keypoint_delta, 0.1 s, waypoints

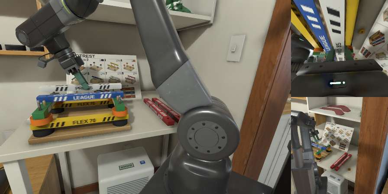R -247 142 578, 44 88 16, -34 0 94, 29. Base. Camera 286, 1 30 95, 100 -4 0

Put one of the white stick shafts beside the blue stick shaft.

R500523500489501528509501473 B500499500
